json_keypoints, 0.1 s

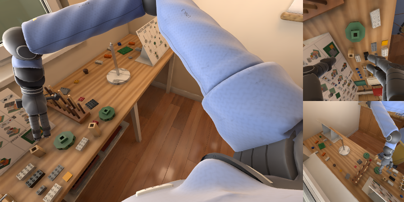R 584 297 176, -16 40 -90, -95 -31 3, 90, tips 0 -62 177, 15 50 178, -15 50 178. Base. Camera 128 -33 687, 59 -26 -76, -40 -91 0
{"arm": {"points": [603.4, 249.2, 284.6, 636.1, 314.0, 174.3, 532.0, 279.6, 177.9], "thumb": [0.0, -62.2, 176.7], "index": [15.2, 49.9, 178.0], "middle": [-15.2, 50.0, 178.0]}, "base": [0.0, 0.0, 0.000]}

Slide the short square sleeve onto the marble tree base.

{"arm": {"points": [592.6, 289.2, 260.8, 615.1, 355.3, 153.2, 530.8, 322.5, 153.5], "thumb": [0.0, -52.2, 176.7], "index": [15.2, 37.9, 178.0], "middle": [-15.2, 38.0, 178.0]}, "base": [-0.1, 0.2, 0.000]}
